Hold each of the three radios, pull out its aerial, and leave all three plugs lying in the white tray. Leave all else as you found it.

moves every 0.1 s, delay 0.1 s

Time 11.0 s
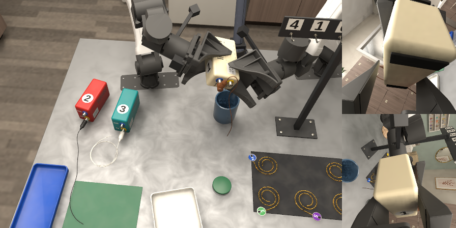C556 R532653395588536469534407487050 L527651381420481444464591521075

L494501496501500500460
L495501497502500500460
L497500497502500500460
L497500497501500500490
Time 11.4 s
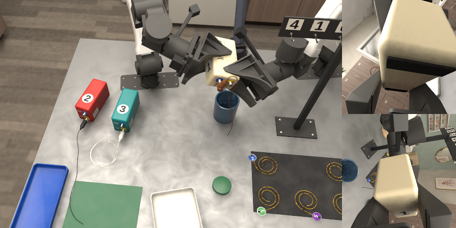C556 R532653395588536469534407488050 L526651380419481444464591521050

L496501498501500500490
L496500498501500500490
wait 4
R500500500500500500500
hold
hold
hold
R500499500500500500525
hold
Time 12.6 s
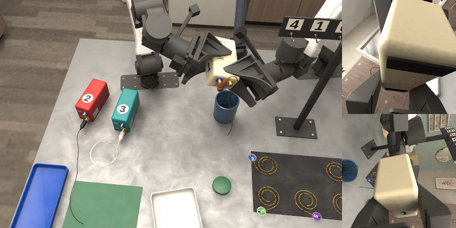C556 R532653395588536469534407487050 L526651380419481444464591521050

L497499498
hold
L500487500498500504500
hold
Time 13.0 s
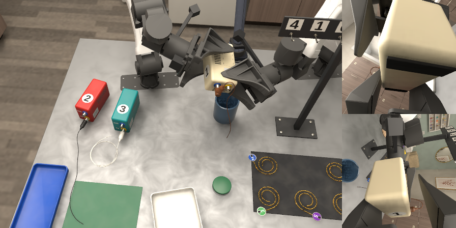C556 R531653394588536469534407487075 L525654380419486443468592523050

hold
hold
hold
hold
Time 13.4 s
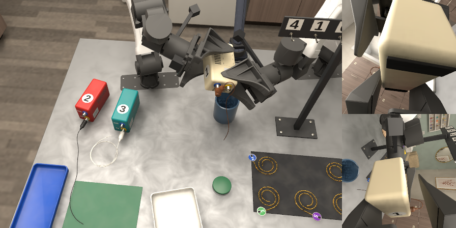C556 R531653394588536469534407487075 L525654380419486443468592523050

hold
hold
hold
hold
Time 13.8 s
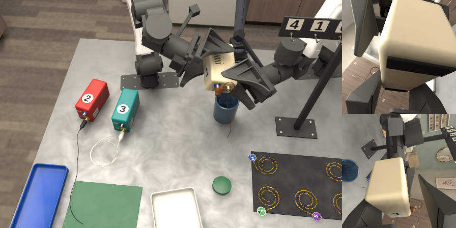C556 R531653394588536469534407487075 L525654380419486443468592523050

hold
hold
hold
hold
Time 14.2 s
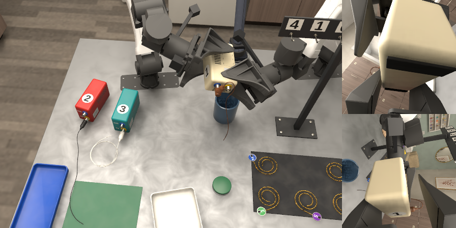C556 R531653394588536469534407487075 L525654380419486443468592523050

hold
hold
hold
R495490505 L501475501496500507500
R489483510 L503463502495500511500
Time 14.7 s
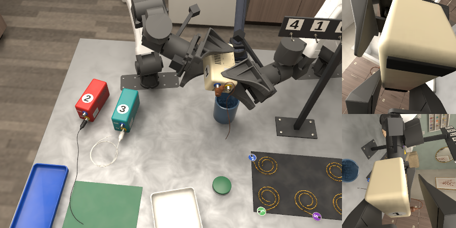C556 R531653395588537469534407487075 L525654380419486443467592523050

R480478513 L503455503493500513500
R474477514498499499500 L504450503492500514500
R470478514 L505452503
R472481514 L506457505
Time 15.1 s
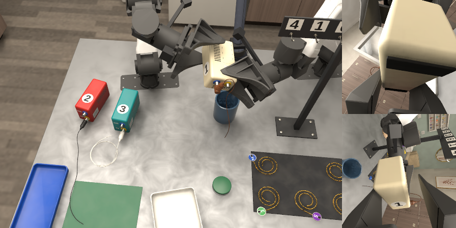C556 R523647398587537469535407486075 L525650379419482444465591522050

R480485511 L510463509490501505500
L515468512488502498500
L519474516486504492500
L521481517486504489500
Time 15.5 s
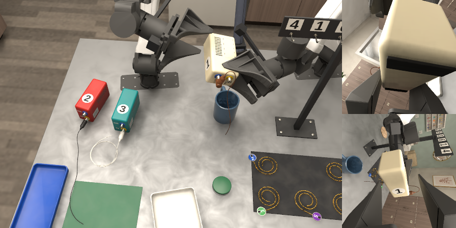C556 R518645401588537469534407486075 L527648382416485447473595516050

L521487516487503487500
L521488516487503486500
L520487515487503487500
L519485515486503487500
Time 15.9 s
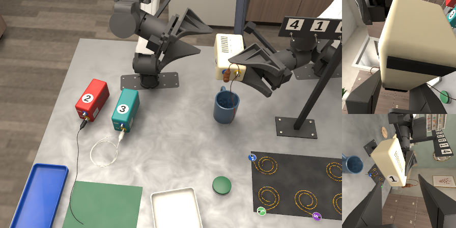C556 R518645401588537469535407487075 L533651387412501452498600506050

L518484514486503487500
L517482513486503487500
L516477513485503489500
R501497500499499499490 L516474513484503490500
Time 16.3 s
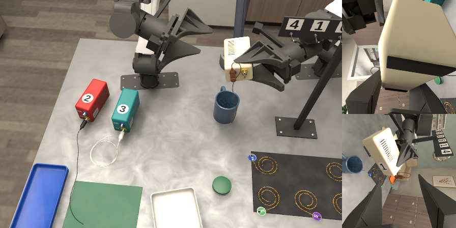C556 R518645401588537469535407487075 L539657392413520455524597497050

R511501498499493502500 L516474512484503489500
R522507497498486504486 L515476511485503489500
R530512495498482507500 L514477511485503488500
R533515494498481508490 L513479511485504488500
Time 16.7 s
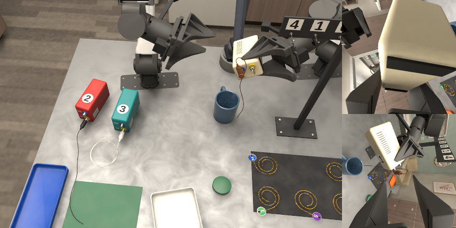C556 R522646400589539478538408492054 L545659396417533456543589486050

R533517494498481509500 L512480511486504488500
R534516492498481509490 L512480511486503488500
R535515491498481508500 L512481511486503488500
R533513492497482507500 L512482511485503488500
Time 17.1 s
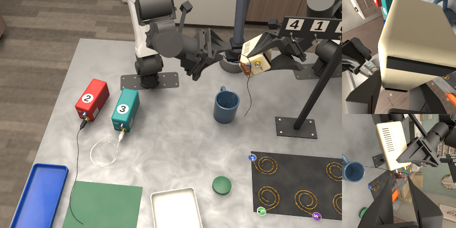C556 R533652399588548499548412503034 L551661401424548456562574475050

R524510494497487505500 L511482511486504488500
R513505496497493503500 L509482510487503489500
L505480506489502495500
hold
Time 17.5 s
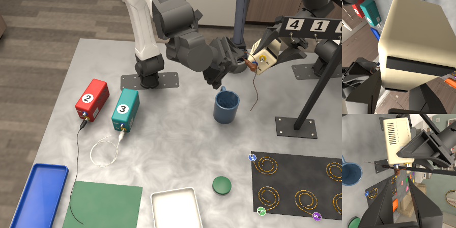C556 R540655398584553510552415511034 L557664406436560453576553463050

R502499497 L495478498
hold
hold
hold
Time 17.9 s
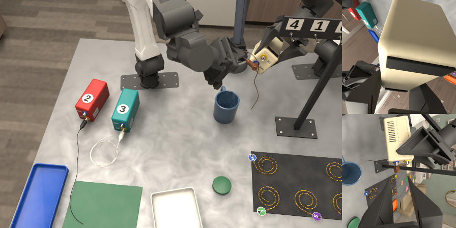C556 R540655398584553510552415511034 L558664406436561452577552463050

hold
hold
hold
hold
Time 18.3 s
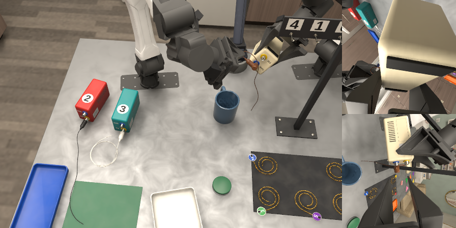C556 R540655398584553510552415511034 L558664406436561452577552463050

hold
hold
hold
hold
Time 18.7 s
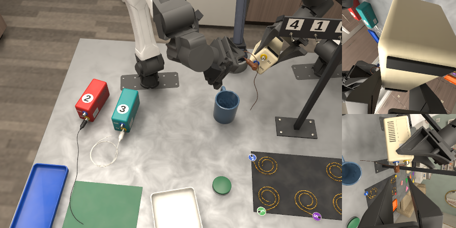C556 R540655398584553510552415511034 L558664406436561452577552463050

hold
hold
hold
hold
